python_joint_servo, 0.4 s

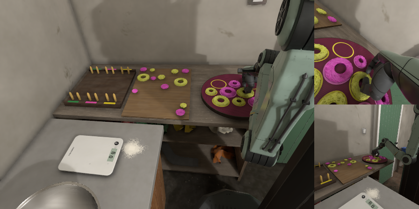R joints 98 0 121 9 -85 -12, 68 -468 26, 0 0 -100, 11 -99 0, 6, tips 22 37 129, 24 71 131, 8 53 76, -13 51 67. Torso joints 663. Base. Camera 251 389 642, 24 -72 -66, -97 -25 -8
arm.servo_j([1.703, 0.002, 2.114, 0.150, -1.482, -0.208])
arm.gripper.move(0.006)
arm.move_thumb(0.022, 0.037, 0.129)
arm.move_index(0.024, 0.071, 0.131)
arm.move_middle(0.008, 0.053, 0.076)
arm.move_ring(-0.013, 0.051, 0.067)
torso.move(0.663)
base.move(0.000, 0.000, 0.000)

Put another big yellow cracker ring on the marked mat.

arm.servo_j([1.703, 0.001, 2.113, 0.151, -1.479, -0.208])
arm.gripper.move(0.009)
arm.move_thumb(0.022, 0.035, 0.129)
arm.move_index(0.024, 0.073, 0.131)
